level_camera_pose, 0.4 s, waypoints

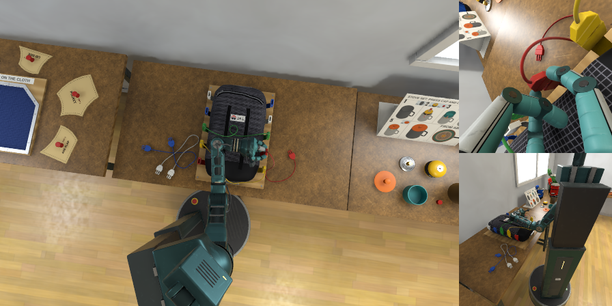R 156 1356 175, 77 64 -8, -64 77 6, 36, tips 0 29 106, 22 13 157, -20 12 156. Base. Camera 1524, -1 99 12, 100 1 0
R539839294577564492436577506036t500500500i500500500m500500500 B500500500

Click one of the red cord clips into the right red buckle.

R540843294576564491436577506021i481489493m519490492
